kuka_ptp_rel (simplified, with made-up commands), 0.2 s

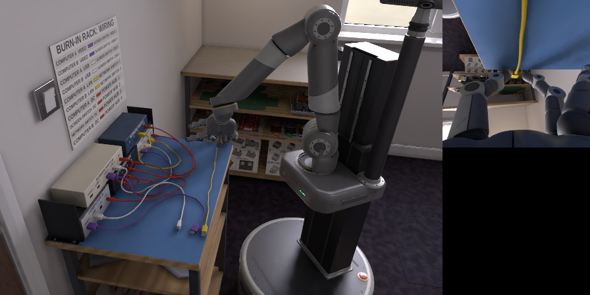R joints 36 3 8 137 -66 53 26, 312 -311 17, -18 -54 -83, 88 -46 11, 25, tips 0 -25 176, 30 125 157, 0 23 178, -30 125 157. Torso joints 534. Base. Camera 811 855 756, -34 -78 -52, -92 38 3

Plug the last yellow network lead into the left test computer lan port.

PTP_REL {A1 -0.25, A2 0.61, A3 0.11, A4 0.31, A5 -1.33, A6 -0.31, A7 1.66}
GRIP(24.8)
